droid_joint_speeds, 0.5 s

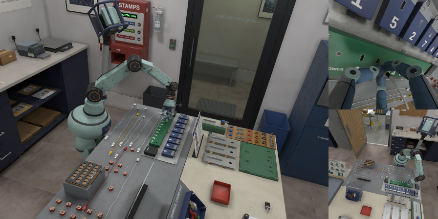R joints -25 37 85 -34 65 137, 516 127 951, 6 -47 -88, -6 -88 47, 5, tips 0 -6 142, 12 2 145, -13 2 145. Torso joints 274. Base. Camera 880 -1430 2023, -21 82 -53, 95 29 8

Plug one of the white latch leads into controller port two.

[0.00, 0.04, -0.01, -0.01, -0.01, 0.02, 0.91, 0.000, -0.001, 0.002, 0.000, 0.000, 0.000, 0.002, 0.002, 0.000, 0.000, 0.000, 0.000, 0.000]
